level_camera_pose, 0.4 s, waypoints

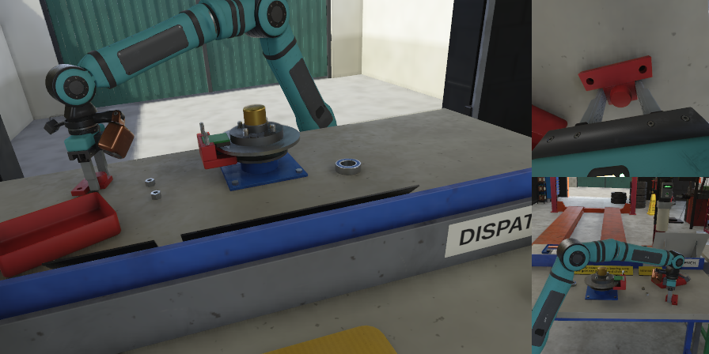R -427 356 829, 1 100 0, 0 0 100, 52. Camera 371, -3 42 91, 100 8 0
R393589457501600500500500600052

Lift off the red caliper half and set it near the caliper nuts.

R393589457500600500500500600065
